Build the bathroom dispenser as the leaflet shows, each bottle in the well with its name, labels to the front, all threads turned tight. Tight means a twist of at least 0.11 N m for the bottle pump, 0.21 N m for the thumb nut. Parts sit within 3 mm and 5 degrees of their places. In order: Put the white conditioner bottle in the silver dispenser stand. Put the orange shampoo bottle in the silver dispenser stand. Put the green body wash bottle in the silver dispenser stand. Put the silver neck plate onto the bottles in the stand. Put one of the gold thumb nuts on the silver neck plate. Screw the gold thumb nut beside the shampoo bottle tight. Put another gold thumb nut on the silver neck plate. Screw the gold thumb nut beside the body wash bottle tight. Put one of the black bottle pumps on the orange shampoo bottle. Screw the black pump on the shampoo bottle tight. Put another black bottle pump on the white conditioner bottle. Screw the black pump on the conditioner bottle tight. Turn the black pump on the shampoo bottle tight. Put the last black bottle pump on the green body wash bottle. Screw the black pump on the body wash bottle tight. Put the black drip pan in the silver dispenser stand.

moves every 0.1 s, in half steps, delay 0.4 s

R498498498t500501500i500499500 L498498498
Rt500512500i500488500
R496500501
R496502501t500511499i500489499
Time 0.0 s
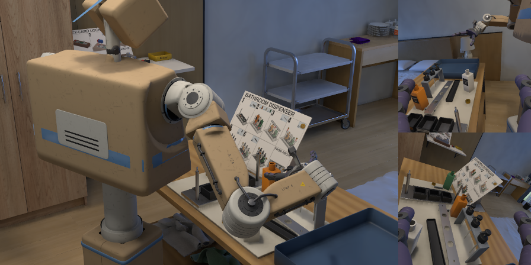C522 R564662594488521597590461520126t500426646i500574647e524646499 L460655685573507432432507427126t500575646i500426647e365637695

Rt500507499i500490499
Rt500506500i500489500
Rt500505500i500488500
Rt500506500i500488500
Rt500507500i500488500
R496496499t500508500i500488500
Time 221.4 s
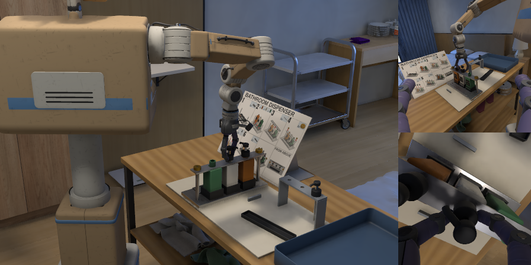C522 R525698689500600500434500424027t500479646i500522646e544594650 L375630701599507486485507401126t500575646i500426647e295617656

R498494498500614500500
R498494498500614500500
R498494498500616500500e497504503
R498494498500614500500
R498494498500612500500
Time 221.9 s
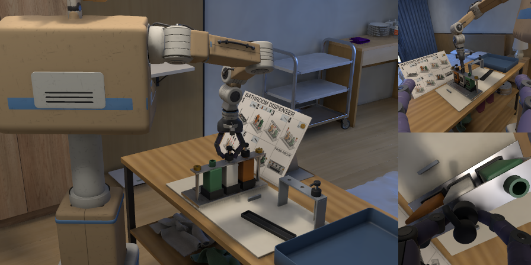C522 R525698689500600500402500518027t500479646i500522646e544597648 L375630700599507486485507401126t500575646i500426647e295617656

R498494498500612500500
R498494498502612500500
R498494498502614500500
R500492498500616500500
R500492498500608500500e498502502
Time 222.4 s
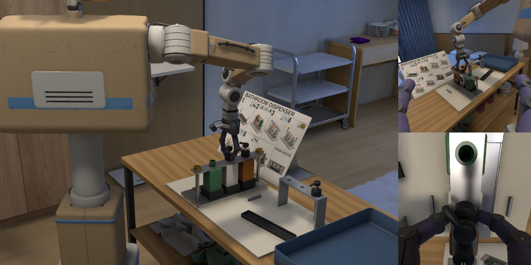C522 R524698689500600500465500594027t500479646i500522646e543599647 L375630700599507486485507401126t500575646i500426647e295617656

R500494498500570500500
hold
hold
hold
hold
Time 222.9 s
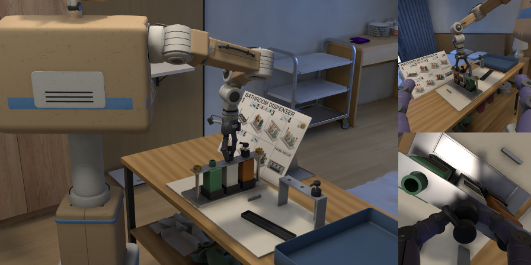C522 R524698689500600500558500582027t500479646i500522646e543601646 L375630701599507486485507401126t500575646i500426647e295617656

R498492498
R498490498
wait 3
Rt500510497i500485495
Rt500499500i500499500
R497490497t500498500i500502500
Rt500496500i500504500
R499494496t500491499i500510499
Rt500484500i500518499
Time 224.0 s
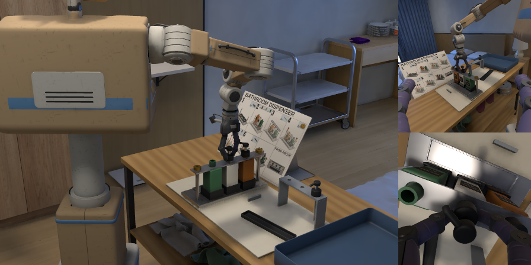C522 R524698689500600500562500579028t500478646i500522647e543601646 L375630700599507486485507401126t500575646i500426647e295617656

Rt500487500i500513500
Rt500493500
hold
hold
R500500498
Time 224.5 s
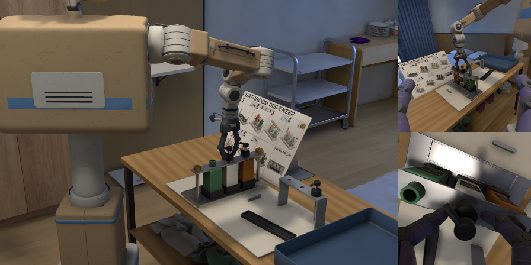C522 R524697689500600500562500579054t500464646i500535646e544601646 L374630700599507486485507401126t500575646i500426647e295617656

R500502498
R499502496500478500500
R499500496500436500500
R500498498500404500500
R498496498502392500500
R498496498502390500500
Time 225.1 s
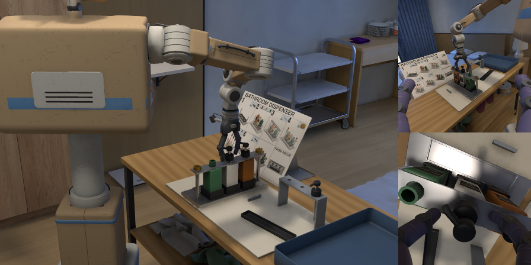C522 R525698689500600500557500582062t500461646i500539647e543601646 L374630700599507486485507401126t500575646i500426647e295617656

R500496498500392500500
R500496498500392500500e497488513
R499498496500390500500
R500496498500390500500
R500498498500390500500
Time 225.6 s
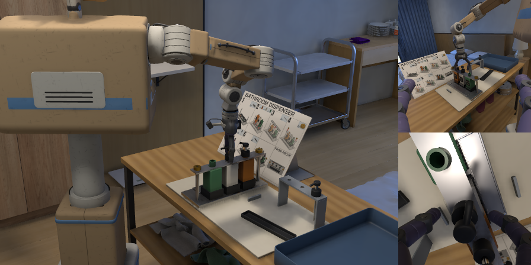C522 R524698689500600500469500595062t500461646i500539647e544599647 L374630700599507486485507401126t500575646i500426647e295617656

R500496498500390500500
R499496496500392500500
R497496497500390500500
R498498498502390500500
R498498498502390500500e496490511
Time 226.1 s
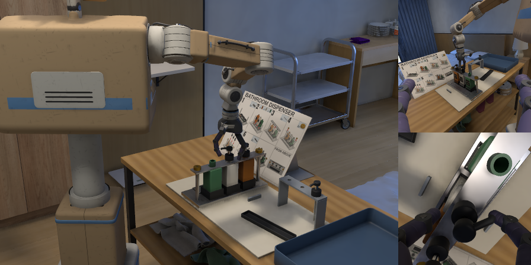C522 R525698689500600500404500527062t500461646i500539647e544597648 L374630700599507486485507401126t500575646i500426647e295617656

R500498498500390500500
R500496498500390500500
R500496498500390500500
R499496496500388500500
R499496496502392500500
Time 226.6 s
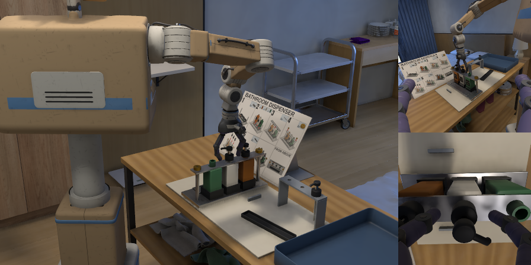C522 R524698689500600500424500434062t500461646i500539647e543595650 L374630700599507486485507401126t500575646i500426647e295617656

R499498496502390500500e495488513
R500498498500392500500
R500496500500414500500
R500496498500456500500
hold
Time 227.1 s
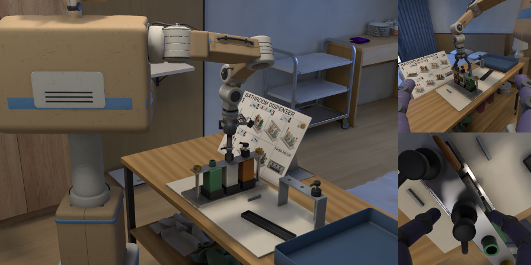C522 R524698689500600500513500401062t500461646i500539647e543592651 L374630700599507486485507401126t500575646i500426647e295617656

hold
hold
hold
R500500498
hold
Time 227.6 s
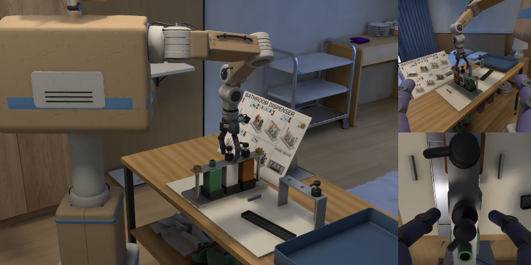C522 R525698689500600500550500413062t500461646i500539647e543591652 L374630700599507486485507401126t500575646i500426647e295617656

R497500497
hold
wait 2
Rt500505500i500495500
R502496498
Rt500505500i500495500
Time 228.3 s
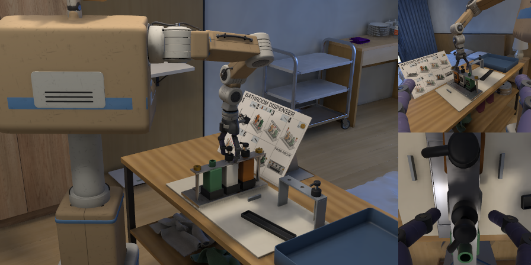C522 R524698689500600500550500413062t500461646i500539647e543592652 L374630700599507486485507401126t500575646i500426647e295617656

Rt500505500i500495500
Rt500505500i500495500
R498498498t500505500i500495500
Rt500505500i500495500
Rt500505500i500495500
Rt500505500i500495500
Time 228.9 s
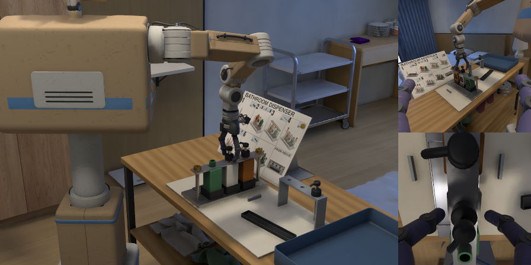C522 R525698689500600500550500413048t500468646i500532647e543591652 L374630700599507486485507401126t500575646i500426647e295617656

Rt500505500i500494500
Rt500505500i500495500
Rt500500501i500495500
Rt500503499i500494498
Rt500511496i500484494
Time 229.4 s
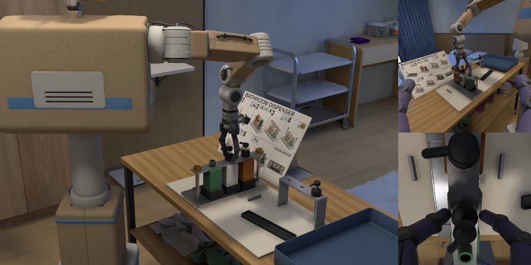C522 R524698689500600500550500413033t500476646i500525647e543592652 L374630700599507486485507401126t500575646i500426647e295617656

Rt500519492i500474489
Rt500520492i500472488
R500496498500524500500t500518493i500475490
R500496498500564500500t500511497i500484495
R500496498502596500500t500509497i500487496
R500496498500606500500t500510497i500486495
R500496498500608500500t500512496i500483494
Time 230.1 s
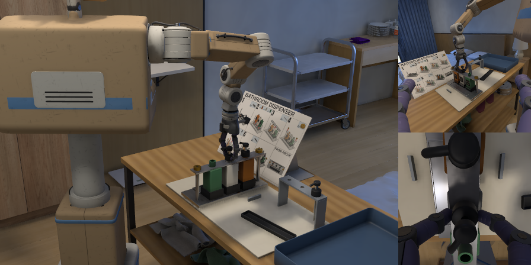C522 R524698689500600500545500411028t500478645i500522646e543592652 L374630700599507486485507401126t500575646i500426647e295617656

R500496498500608500500t500514495i500480493
R499496496500608498500t500516494i500477491
R500496498500608500500t500518493i500474489e497502505
R500496498500612500500t500520492i500472488
R499494496500610500500
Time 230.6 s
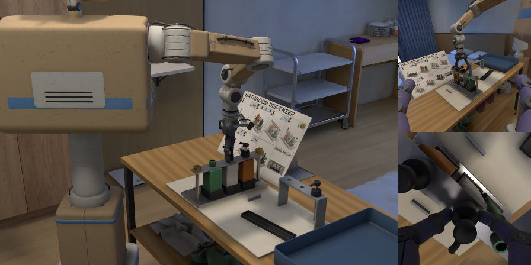C522 R525698689500600500455500411028t500478646i500522646e543595650 L374630700599507486485507401126t500575646i500426647e295617656

R499494496500610500500
R500496498500608500500
R500494498500608500500
R497494497500608500500
R498494498500610500500
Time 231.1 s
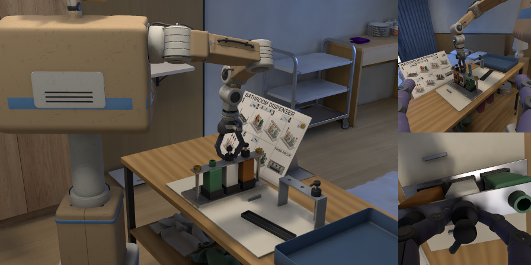C522 R525698689500600500401500488027t500478646i500522646e543596649 L375630701599507486485507401126t500575646i500426647e295617656

R498494498500606500500
R498494498500610500500
R497494497500610500500e498504500
R498494498500608500500
R498494498500610500500
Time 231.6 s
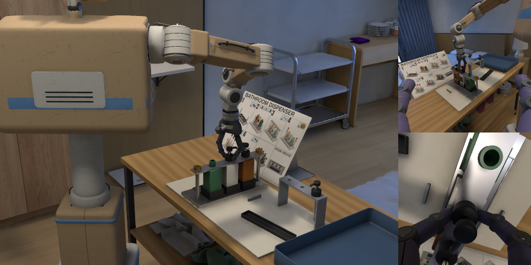C522 R525698689500600500434500575027t500478646i500522646e543599647 L375630700599507486485507401126t500575646i500426647e295617656

R498494498500608500500
R498494498500608500500
R498494498500588500500
R500494498502542500500
hold
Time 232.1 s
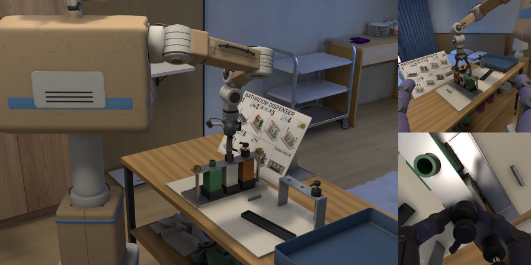C522 R525699689500600500526500597027t500478646i500522646e543601646 L375630700599507486485507401126t500575646i500426647e295617656

hold
R498492498500500500500
hold
hold
Rt500510497i500485495
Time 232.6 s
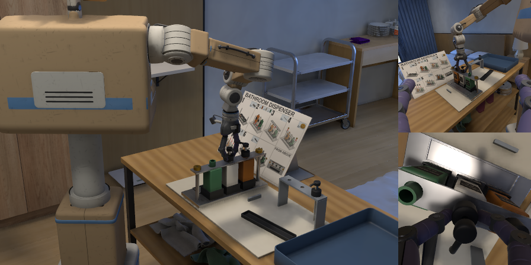C522 R525699689500600500561500579027t500478646i500522646e543602646 L374630700599507486485507401126t500575646i500426647e295617656

Rt500501500i500499500
Rt500498500i500502500
Rt500496500i500504500
R500496498t500490499i500510499
Rt500484500i500516500
Rt500488500i500513500
hold
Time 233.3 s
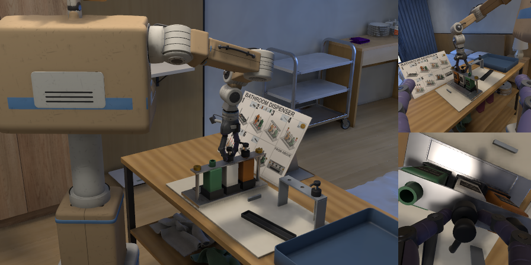C522 R524698689500600500561500579033t500475646i500524647e543602646 L374630700599507486485507401126t500575646i500426647e295617656

hold
Ri500501500
hold
hold
hold
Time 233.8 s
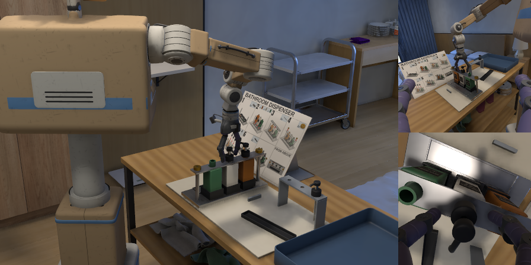C522 R525698689500600500561500579062t500461646i500539647e543602646 L374630700599507486485507401126t500575646i500426647e295617656

R500500498
R500502498500476498500
R499500496500432498500e496494511
R499496496500400500500
R500496498500392500500
R498498498500388500500
R498498498500386500500
R498496498500386500500
R500496498500386500500e498486511
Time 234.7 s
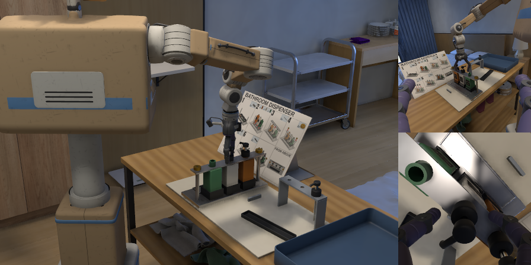C522 R525699689500600500505500600062t500461646i500539647e543601647 L374630700599507486485507401126t500575646i500426647e295617656

R499496496500386500500
R500496498500386500500
R499498496500388500500
R500498498500388500500
R500496498500386500500
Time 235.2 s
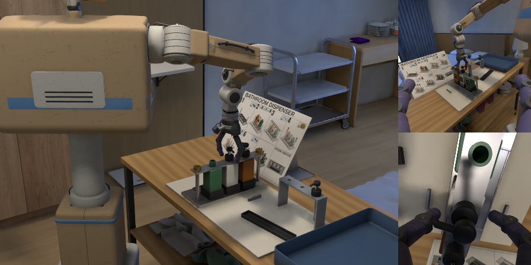C522 R525699689500600500418500557062t500461646i500539647e543598648 L374630700599507486485507401126t500575646i500426647e295617656

R498496498500388500500
R498496498500390500500e496488511
R499498496500388500500
R500496498502412500500
R500498498500454500500
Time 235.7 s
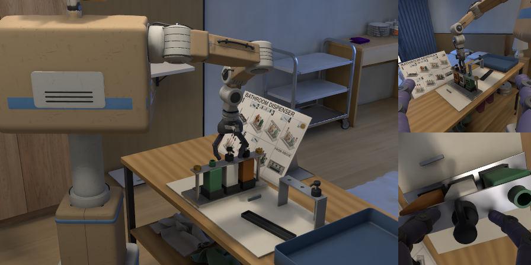C522 R525698689500600500408500460062t500461646i500539647e543596649 L374630700599507486485507401126t500575646i500426647e295617656

hold
hold
hold
Rt500505500i500495500
R499496496
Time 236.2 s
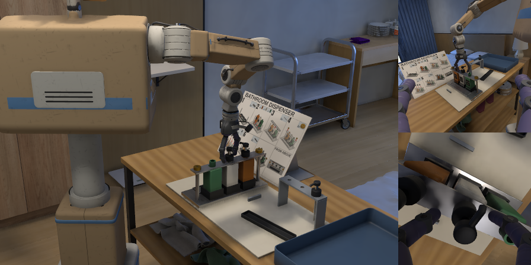C522 R525699689500600499447499415062t500461646i500539647e543595651 L374630700599507486485507401126t500575646i500426647e295617656

Rt500505500i500495500
Rt500505500i500495500
Rt500505500i500495500
Rt500505500i500495500
Rt500505500i500495500
Rt500505500i500495500
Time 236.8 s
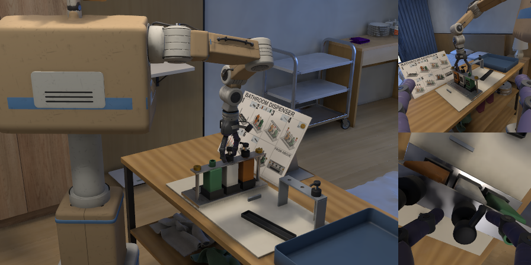C522 R525699689500600500447499415052t500466646i500534647e543595650 L374630700599507486485507401126t500575646i500426647e295617656

Rt500505500i500495500
Rt500505500i500495500
Rt500505500i500495500
Rt500501500i500495500
Rt500503499i500495499
